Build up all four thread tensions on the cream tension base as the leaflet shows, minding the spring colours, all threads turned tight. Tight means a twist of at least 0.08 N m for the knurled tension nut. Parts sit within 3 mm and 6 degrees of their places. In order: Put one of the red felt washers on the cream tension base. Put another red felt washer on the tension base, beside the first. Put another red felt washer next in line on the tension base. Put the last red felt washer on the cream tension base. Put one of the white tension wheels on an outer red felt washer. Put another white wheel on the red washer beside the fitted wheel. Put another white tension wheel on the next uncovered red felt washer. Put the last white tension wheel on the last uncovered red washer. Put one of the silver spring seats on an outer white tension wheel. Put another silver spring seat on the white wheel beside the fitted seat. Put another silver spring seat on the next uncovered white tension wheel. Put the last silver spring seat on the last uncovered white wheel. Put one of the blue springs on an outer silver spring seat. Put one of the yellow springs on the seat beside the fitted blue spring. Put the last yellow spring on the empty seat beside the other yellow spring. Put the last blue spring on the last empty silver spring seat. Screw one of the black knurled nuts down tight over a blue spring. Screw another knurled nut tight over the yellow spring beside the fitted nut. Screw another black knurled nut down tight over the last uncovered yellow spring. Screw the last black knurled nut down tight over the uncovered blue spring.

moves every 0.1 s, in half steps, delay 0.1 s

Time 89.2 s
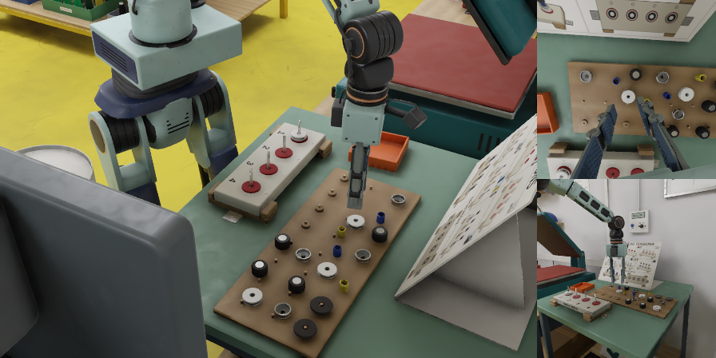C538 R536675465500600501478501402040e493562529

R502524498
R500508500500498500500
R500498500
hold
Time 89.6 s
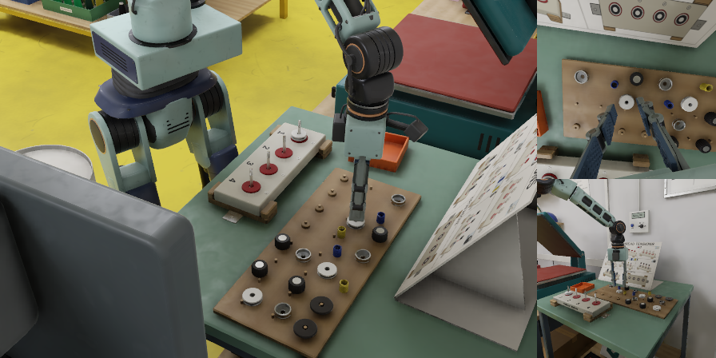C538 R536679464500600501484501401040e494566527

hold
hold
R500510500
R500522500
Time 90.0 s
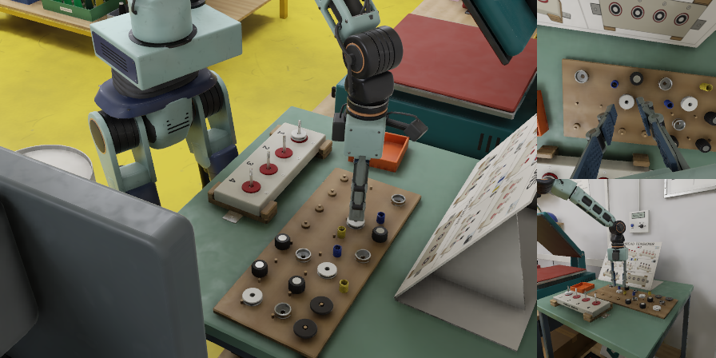C538 R536679464500600500484500401040e494565527

R500528500
R500526502
R500524502
R500520500
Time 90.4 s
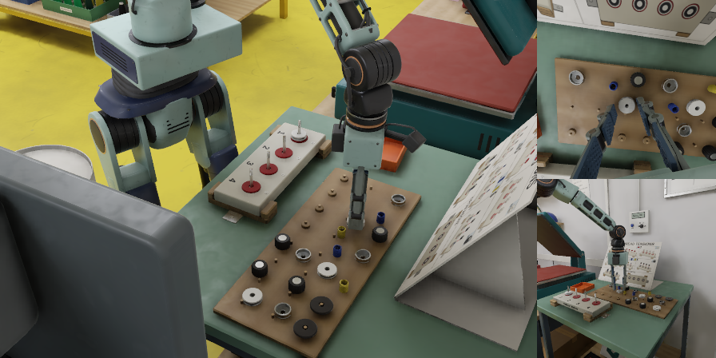C538 R536685464500600501484501401040e495568525

R500512500
hold
hold
R500500500498500500485
hold
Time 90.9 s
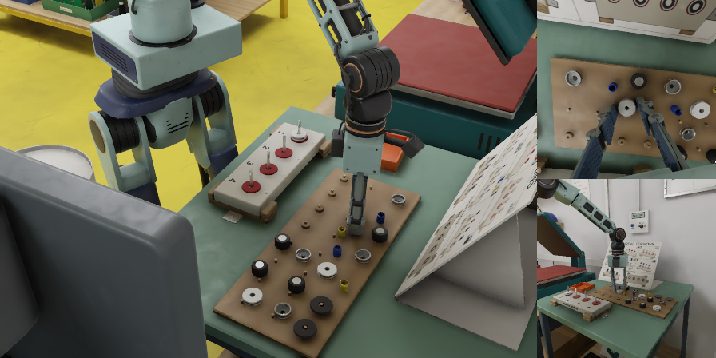C538 R536687464500600501484501401040e495569525

hold
hold
hold
R500500500500500500495
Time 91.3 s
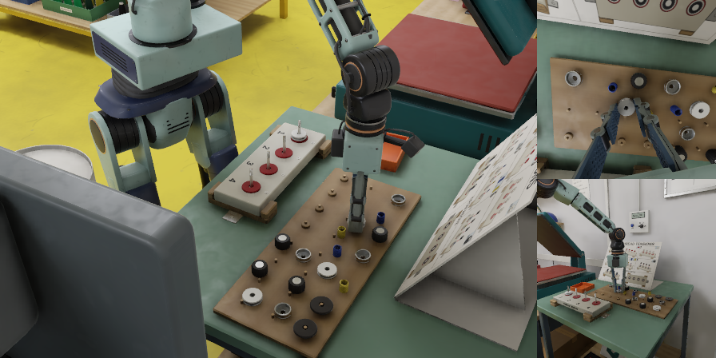C538 R536687464500600500484500401029e495569525

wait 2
R500482500
R500460500
R498432500
R496416506
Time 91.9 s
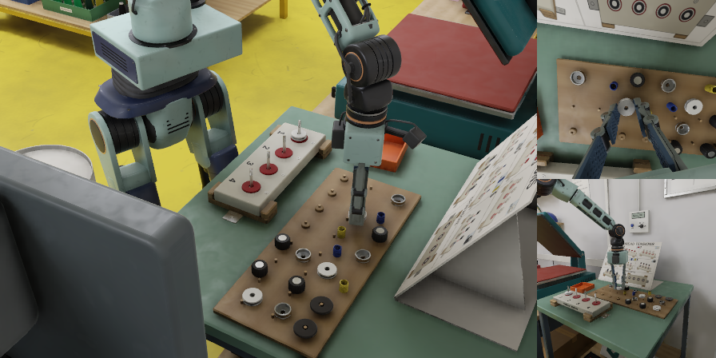C538 R536679464500600499484499401029e493565527

R487418525
R474438545e476442545
R461466566502500500500e474440553
R454488584
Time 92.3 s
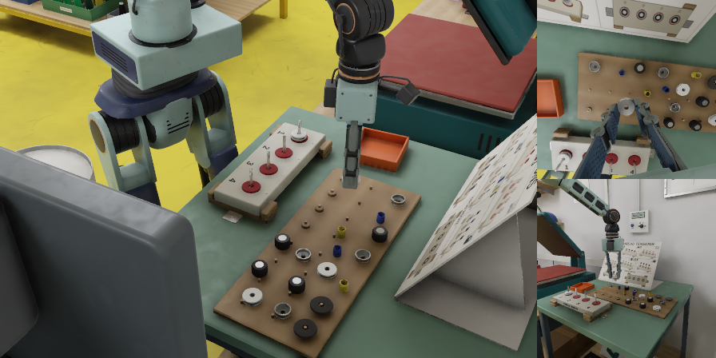C538 R532666471501600499484499401029e489555534

R448498590
R448498588
R450500586
R452500586
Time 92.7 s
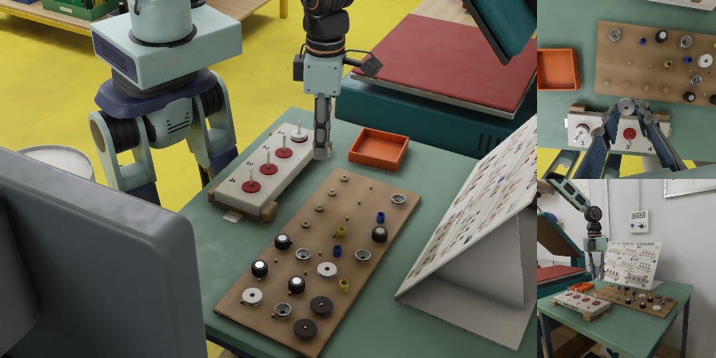C538 R519665492501600500484500401029e478540548

R454500584
R459500574
R474500549
R485500525
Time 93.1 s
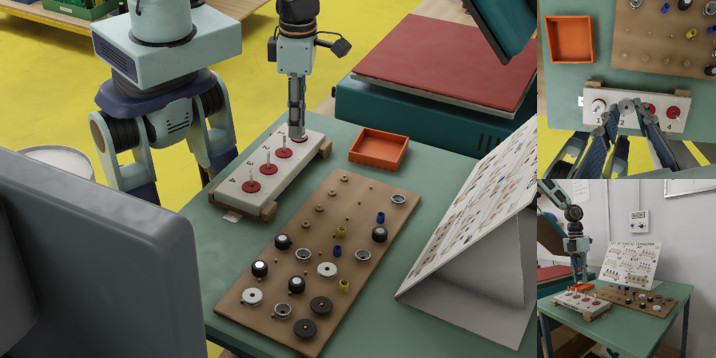C538 R510665508501600499484500401029e470534557

R494500510
hold
hold
hold
R486506503
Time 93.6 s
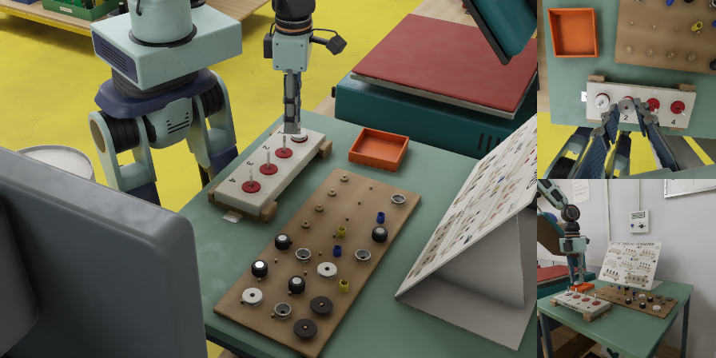C538 R509665509500600500484500401029e469533557

R474512507
R480516505
R492518502
R498522500
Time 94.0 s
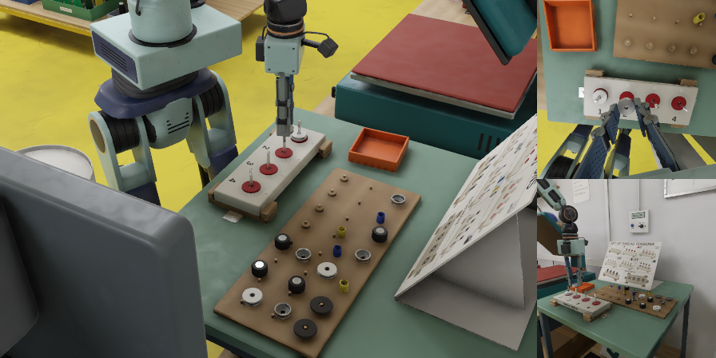C538 R505667510501600500484500401029e468533557

R500526500
R500532500
R500536500
R498536500
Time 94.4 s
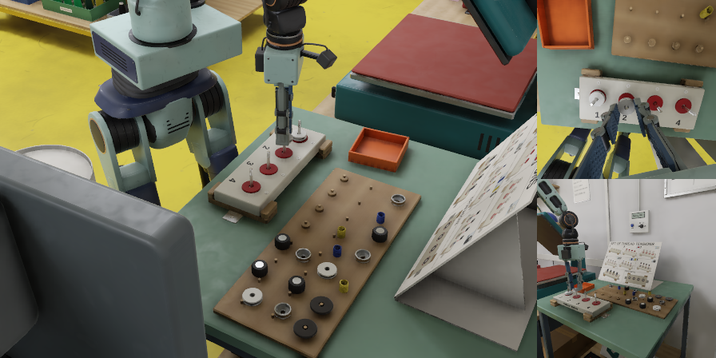C538 R505673510500600500484500401029e472535554

R500530500
R500518500
hold
hold
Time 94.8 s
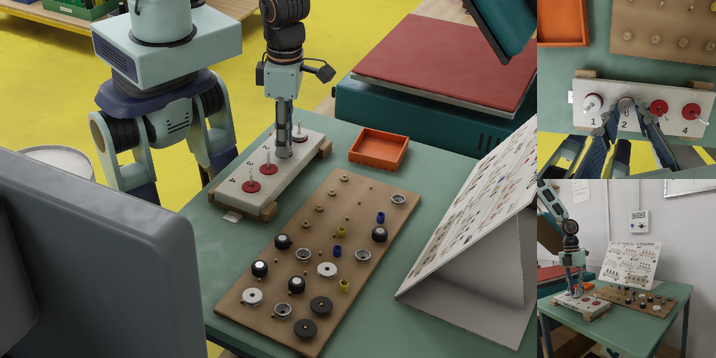C538 R505679510500600500484500401029e475538551

R500502500500500500511
hold
hold
hold
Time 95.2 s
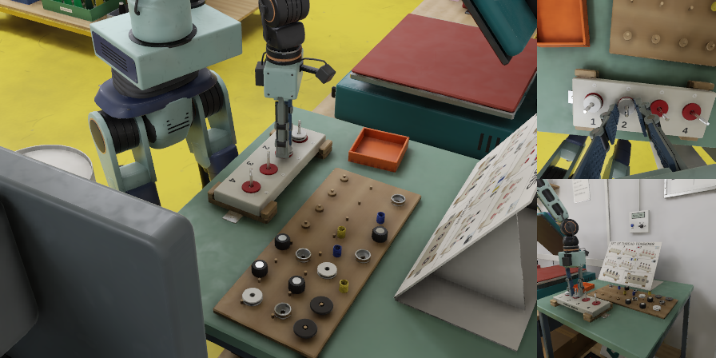C538 R505679510500600500484500401036e475538551

hold
hold
R500478500
R500458498
R501446488
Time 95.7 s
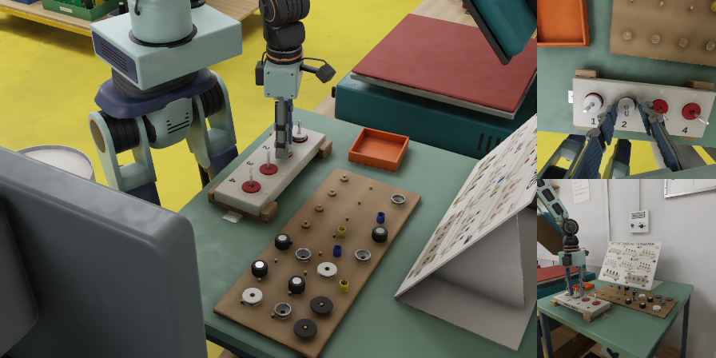C538 R505678510500600500484500401040e474537552

R505450472
R511468443500504502500
R514490417500506502500
R517502401500506500500e536534450
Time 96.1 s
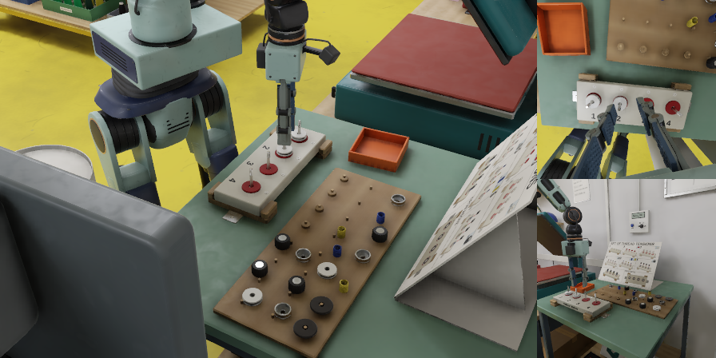C538 R506667503500600500483500401040e471535553

R517502397500506500500e536538446
R519500397500506500500e531542443
R519500395498506498500
R517502395498506498500
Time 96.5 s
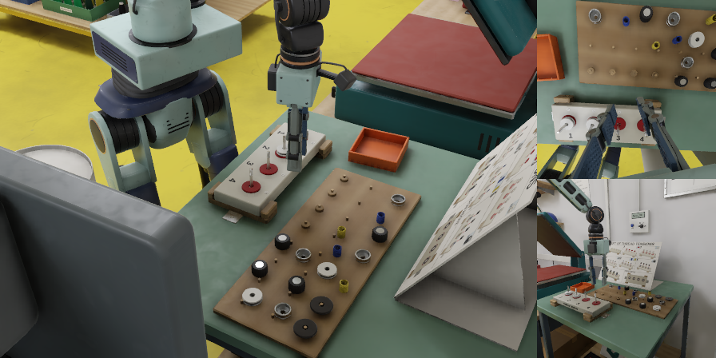C538 R512667478500600501478501403040e480546538

R519502395498506500500
R519502397498506500500
R519502399498506498500
R517506399498506498500
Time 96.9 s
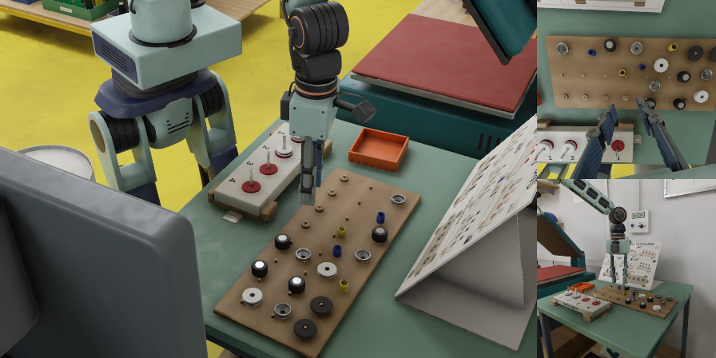C538 R517668455499600501473501404040e484560524

R518514403498506500500
R515528425498506500500
R512540447498504498500
R507542472498504498500
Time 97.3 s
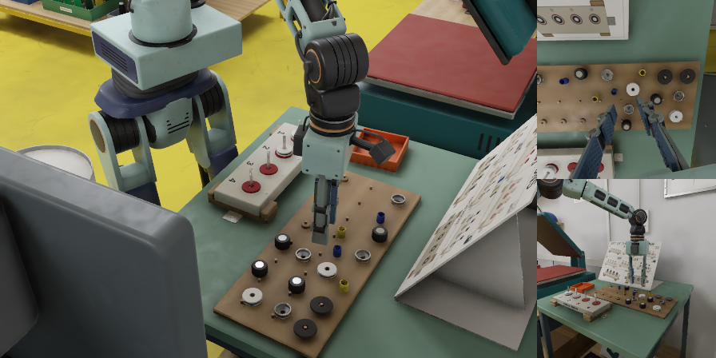C538 R520672437499600501469501405040e486577511

R503540488
R502524496
hold
R500500500
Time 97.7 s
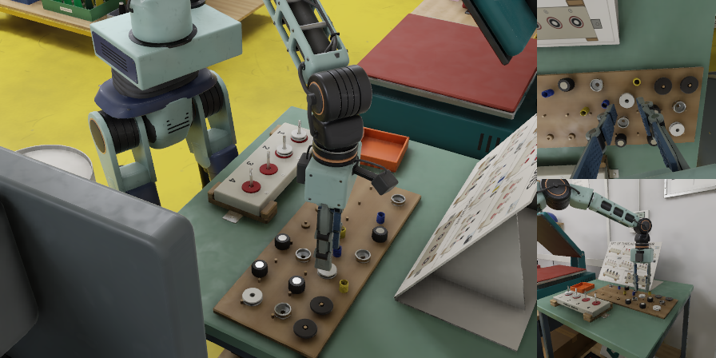C538 R521679434500600501468501405040e487581509

hold
hold
hold
R502510500
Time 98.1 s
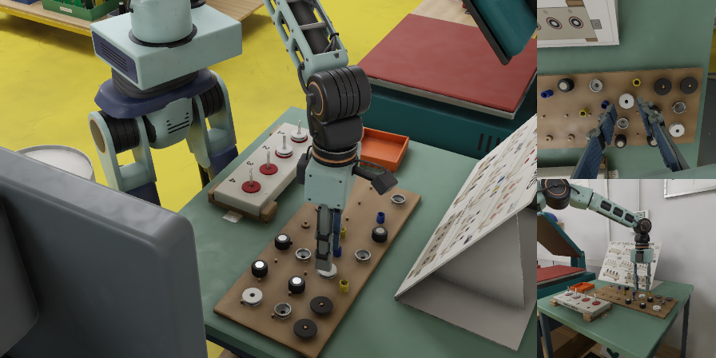C538 R521679434500600501468500405040e487581510

R504522500
R502528500
R500526500
R500524500
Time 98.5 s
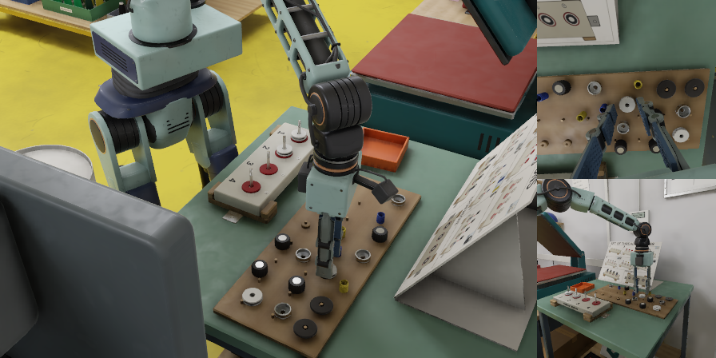C538 R521683434500600501468501405040e487583509

R500522500
R500514498498502500500
hold
hold
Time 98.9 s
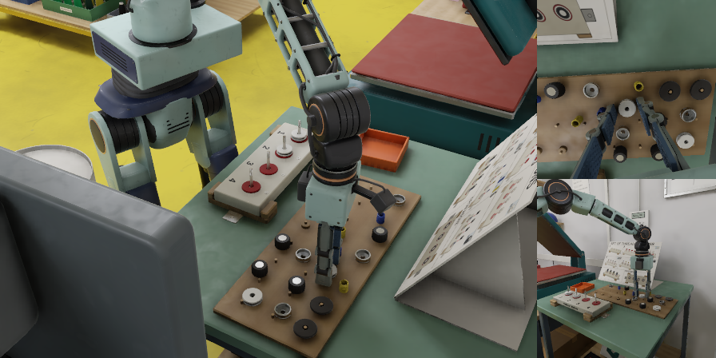C538 R521687434500600500467500406040e488585508

R500500500
R500500500500500500485
hold
hold
hold
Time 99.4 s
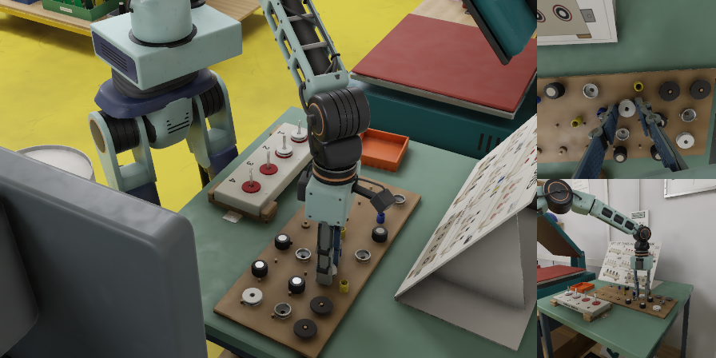C538 R521687434500600500467500406031e488585508

hold
R500500500500500500493
R500500500500500500504
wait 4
R500480500
R500458500
R500430502
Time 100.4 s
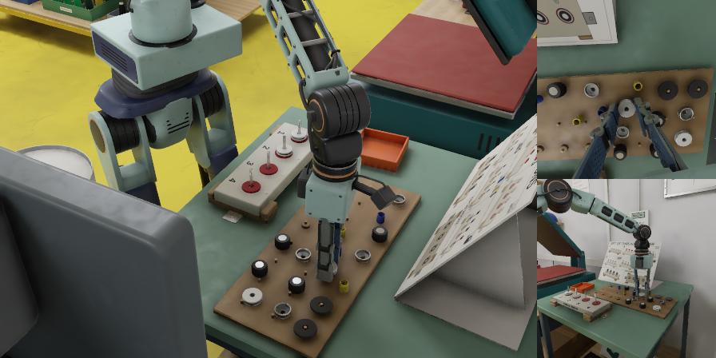C538 R521684434500600500467500406031e488584509

R498414508e497456520
R491420528e498438534
R484438555e492422548
R476466577e489416559
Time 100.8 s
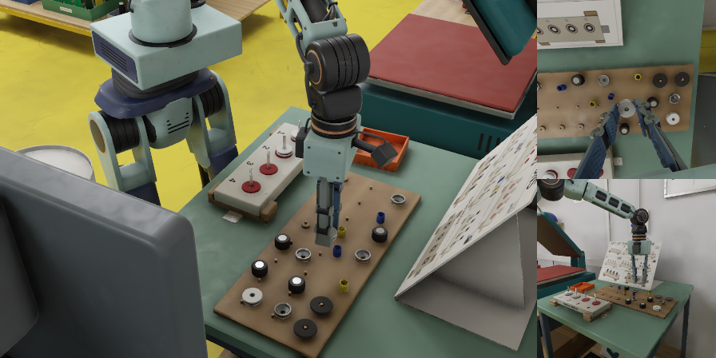C538 R520668438500600499467499406031e486573514

R472486593e487418565
R471498599e485428565
R469500600e483436563
R469500602e479442561
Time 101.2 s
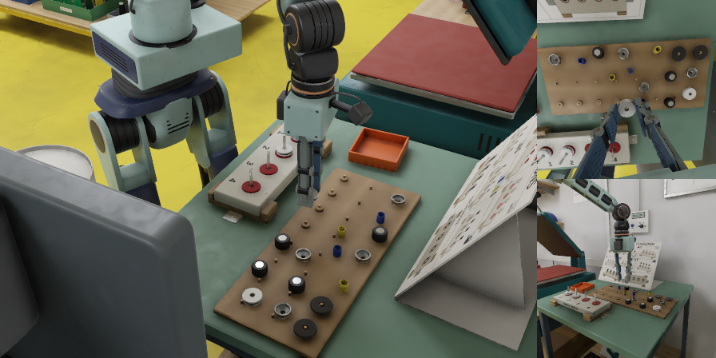C538 R513665458500600499467499406031e483555528

R469500602e475446559
R469500600e475452557
R470500595e473458555
R472500589e470464551
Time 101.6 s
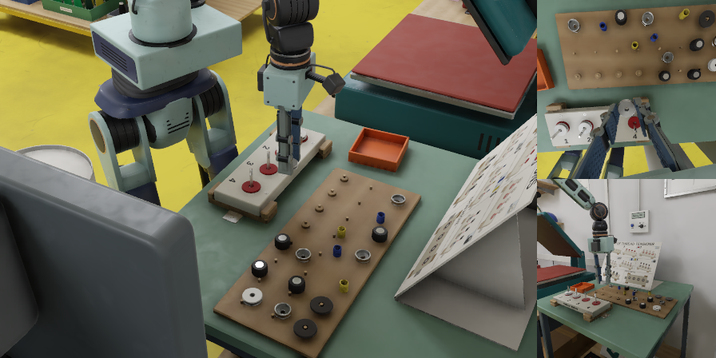C538 R506665480500600499467499406031e477542542

R478500577e474472543
R486500551e483484527
R493500526e491492512
R496500510e498498504
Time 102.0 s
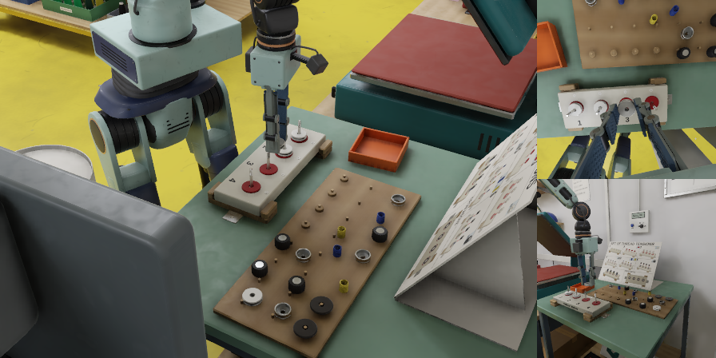C538 R501665494500600499467499406031e471536551

hold
hold
hold
R488508505
R478518509
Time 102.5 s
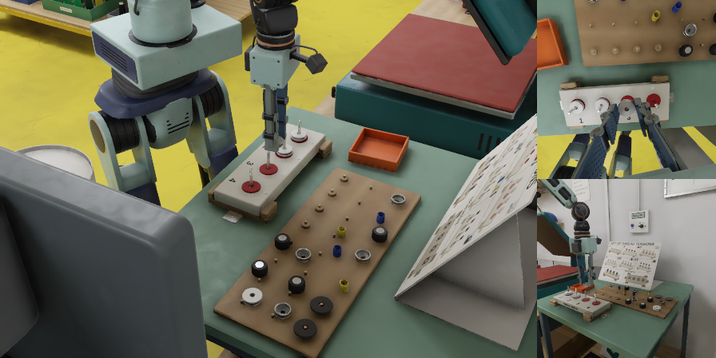C538 R501665495500600500467500406031e470536552

R482520507
R494520502
R500522502
R500524500
